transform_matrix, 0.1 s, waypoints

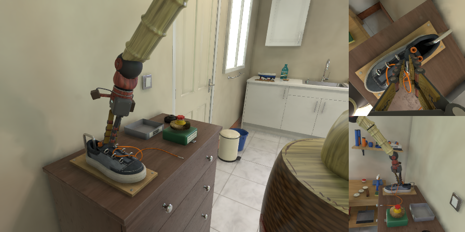R 695 -170 126, 31 2 -95, 57 -80 17, 11. Base. Camera 354 389 440, 18 -92 -33, -98 -20 1
matrix: 0.758 0.573 0.312 0.695 0.599 -0.801 0.019 -0.170 0.261 0.173 -0.950 0.126; gripper: 0.011
base: 0.000 0.000 0.000

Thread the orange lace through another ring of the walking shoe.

matrix: 0.743 0.584 0.327 0.698 0.608 -0.793 0.035 -0.175 0.280 0.173 -0.944 0.113
